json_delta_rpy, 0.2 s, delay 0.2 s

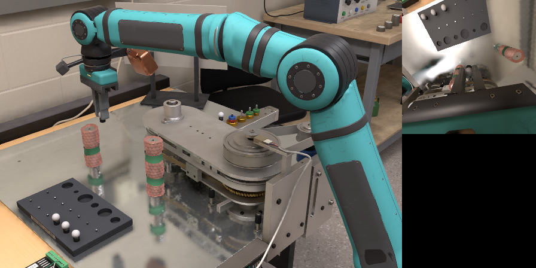R 612 -591 245, 1 1 -100, 43 -90 0, 17. Base. Camera 638 534 730, -22 -87 -45, -97 25 0

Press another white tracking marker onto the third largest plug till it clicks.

{"arm": {"position": {"x": -41.4, "y": -23.3, "z": 1.5}, "grip": 0.00}}
